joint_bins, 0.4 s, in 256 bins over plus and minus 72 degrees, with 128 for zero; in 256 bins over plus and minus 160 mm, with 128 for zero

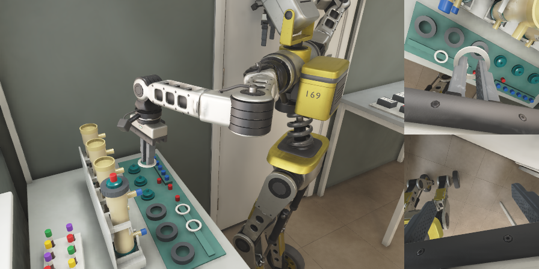R joints 8 120 25 122 -51 101 -148, 275 -319 1226, 3 -7 -100, 13 -99 7, 110. L joints 74 115 -75 121 -89 85 -97, 242 508 1034, 4 9 -100, 97 -22 2, 14. Torso joints 465. Base. Camera -291 1003 1503, 50 -72 -48, -82 -58 1

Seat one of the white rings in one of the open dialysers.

128 128 128 128 128 128 128 255 125 104 143 95 123 140 100 40 128 128 128 128
